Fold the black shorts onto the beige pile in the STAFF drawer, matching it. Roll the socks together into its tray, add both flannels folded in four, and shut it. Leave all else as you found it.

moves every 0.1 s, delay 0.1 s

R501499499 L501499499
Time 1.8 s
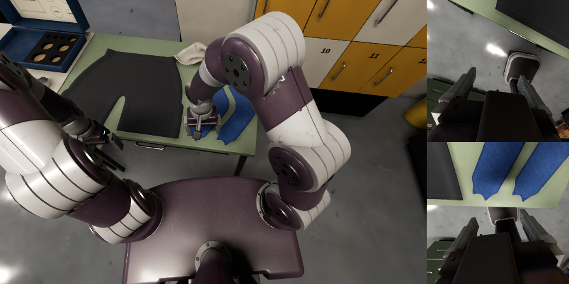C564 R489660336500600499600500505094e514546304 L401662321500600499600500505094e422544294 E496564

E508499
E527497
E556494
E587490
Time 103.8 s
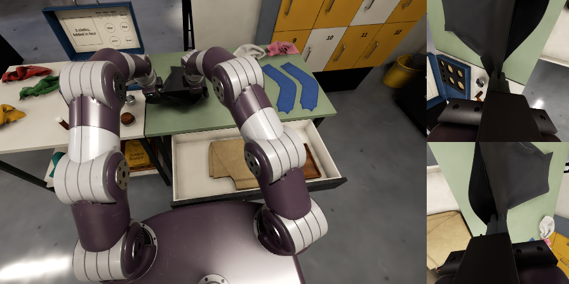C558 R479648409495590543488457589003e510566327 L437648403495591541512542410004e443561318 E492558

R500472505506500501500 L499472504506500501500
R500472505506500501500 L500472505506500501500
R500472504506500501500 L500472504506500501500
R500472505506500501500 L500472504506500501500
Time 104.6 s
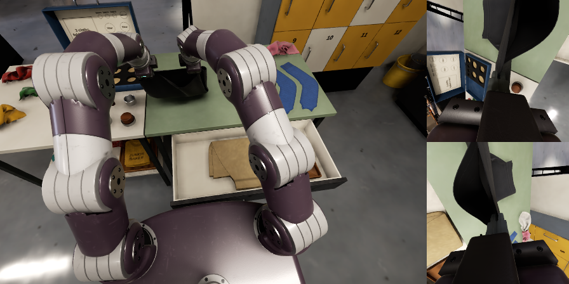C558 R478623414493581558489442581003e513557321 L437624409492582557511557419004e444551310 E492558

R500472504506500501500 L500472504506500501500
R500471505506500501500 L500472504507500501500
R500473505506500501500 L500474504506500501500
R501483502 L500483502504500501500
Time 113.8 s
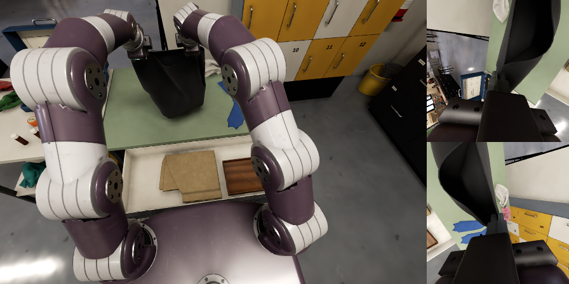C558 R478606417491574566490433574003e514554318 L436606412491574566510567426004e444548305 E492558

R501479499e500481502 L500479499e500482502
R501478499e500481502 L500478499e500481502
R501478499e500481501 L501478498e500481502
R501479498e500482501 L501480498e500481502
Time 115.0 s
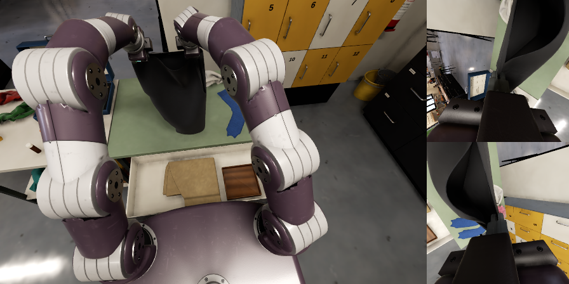C558 R477608417491574566490433574003e514553318 L436608412491574566510567426004e444547305 E492558

hold
hold
hold
hold
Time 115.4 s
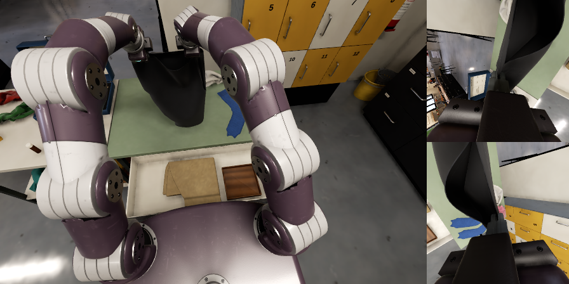C558 R478608417491574566490433574003e514553318 L436608412491574566510567426004e444547305 E492558

hold
hold
hold
hold
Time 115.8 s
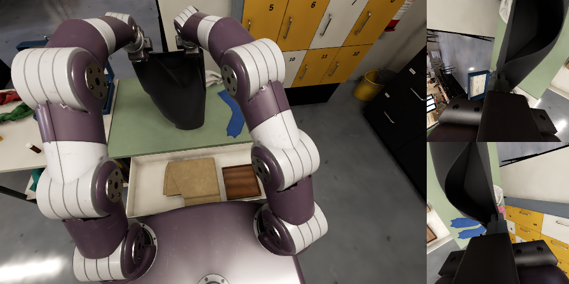C558 R478608417491574566490433574003e514553318 L436608412491574566510567426004e444547305 E492558

hold
hold
hold
hold
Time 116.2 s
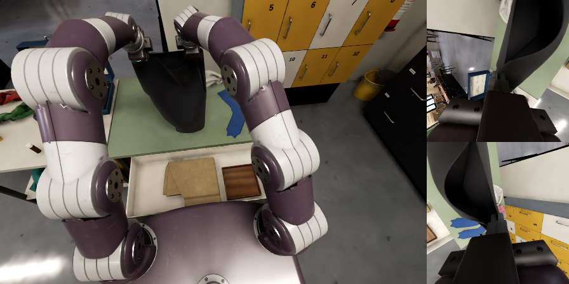C558 R478608417491574566490433574003e514553318 L436608412491574566510567426004e444547305 E492558

hold
hold
hold
hold
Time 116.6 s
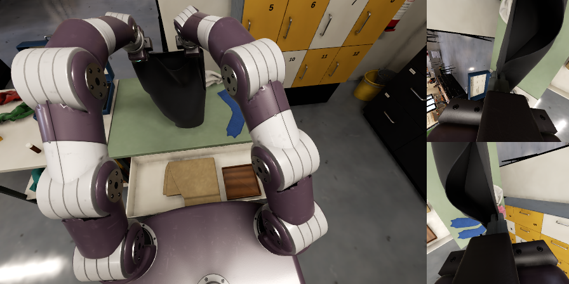C558 R478608417491574566490433574003e514553318 L436608412491574566510567426004e444547305 E492558

hold
hold
hold
hold
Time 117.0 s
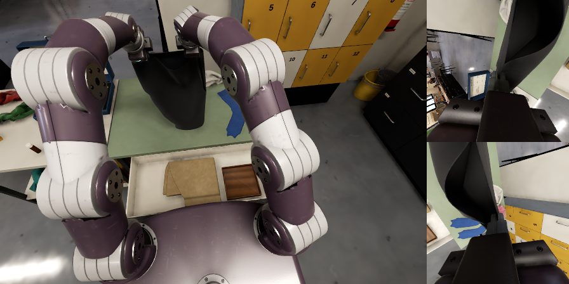C558 R478608417491574566490433574003e514553318 L436608412491574566510567426004e444547305 E492558

hold
hold
hold
hold
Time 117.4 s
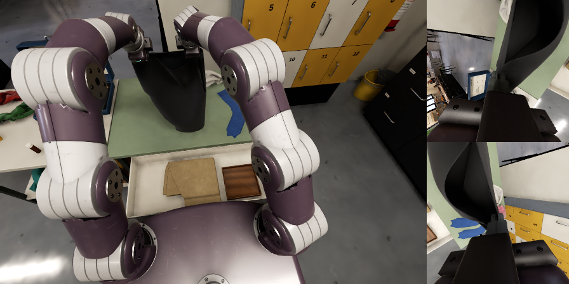C558 R478608417491574566490433574003e514553318 L436608412491574566510567426004e444547305 E492558

hold
hold
hold
hold
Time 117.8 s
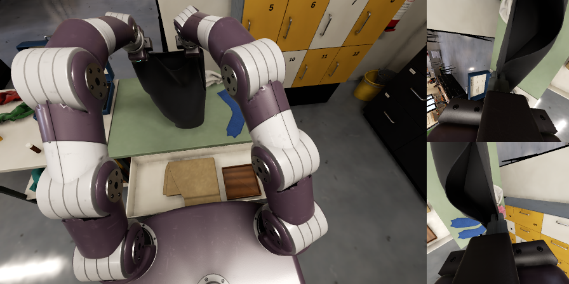C558 R478608417491574566490433574003e514553318 L436608412491574566510567426004e444547305 E492558

hold
hold
hold
hold
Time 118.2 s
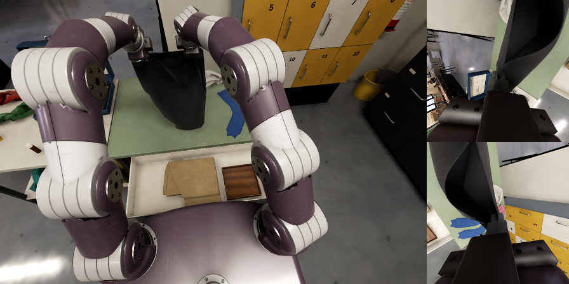C558 R478608417491574566490433574003e514553318 L436608412491574566510567426004e444547305 E492558

hold
hold
hold
hold
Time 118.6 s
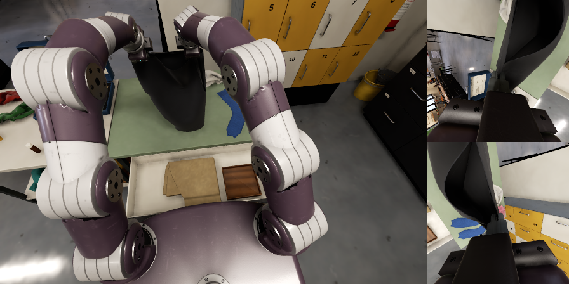C558 R478608417491574566490433574003e514553318 L436608412491574566510567426004e444547305 E492558

hold
hold
hold
hold
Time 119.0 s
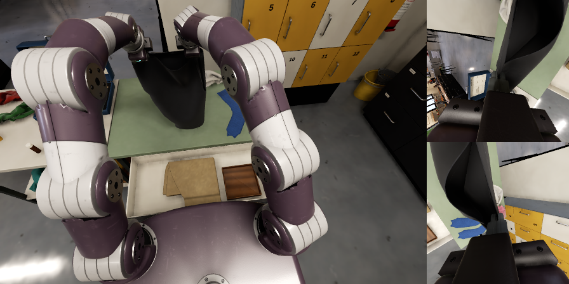C558 R478608417491574566490433574003e514553318 L436608412491574566510567426004e444547305 E492558

hold
hold
hold
hold
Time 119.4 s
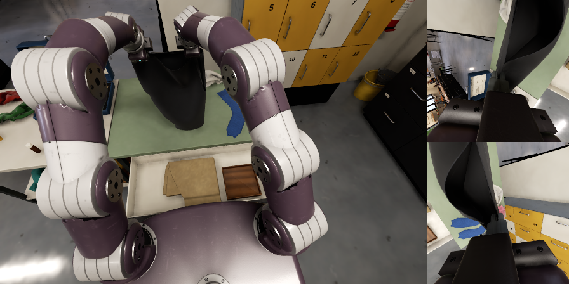C558 R478608417491574566490433574003e514553318 L436608412491574566510567426004e444547305 E492558

hold
hold
hold
hold
